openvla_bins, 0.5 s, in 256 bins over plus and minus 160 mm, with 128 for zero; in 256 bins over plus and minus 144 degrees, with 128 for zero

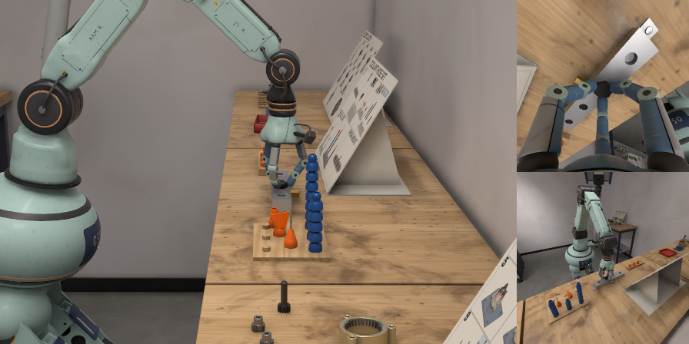R 50 19 1900, -1 96 26, -99 3 -16, 22, tips 0 -19 146, 14 12 145, -17 9 146. Base. Camera 1410, 0 -97 -25

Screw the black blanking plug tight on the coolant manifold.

128 128 128 128 117 125 74 128 114 131 143 134 132 114 138 132 128 128 128
